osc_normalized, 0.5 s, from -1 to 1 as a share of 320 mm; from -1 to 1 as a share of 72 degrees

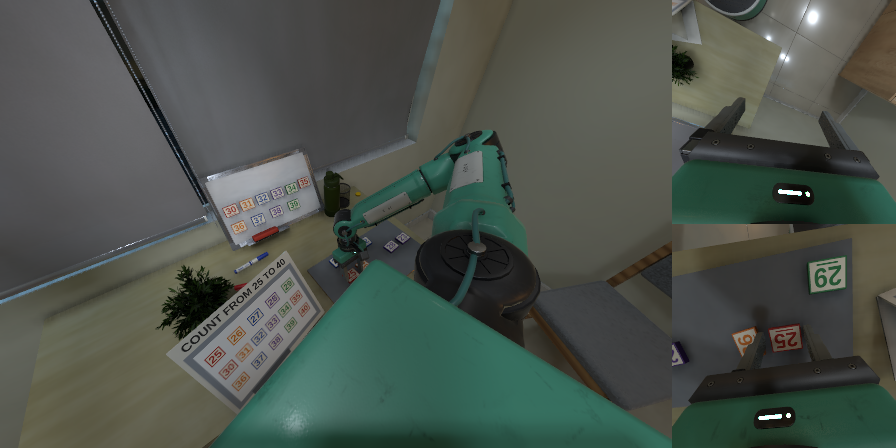R 335 -436 801, -25 5 -97, 20 98 0, 57. L 504 497 1304, 0 0 -100, 0 100 0, 110. Base. Head -50 45. Camera 105 -62 1484, 45 -54 -71, -77 -64 0

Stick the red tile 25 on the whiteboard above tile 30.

[0.000, 0.001, -0.056, 0.000, 0.001, -0.006, -0.03, 0.001, 0.000, 0.000, 0.000, 0.000, 0.000, -1.00, 0.000, 0.000, 0.000, 0.000, 0.000]
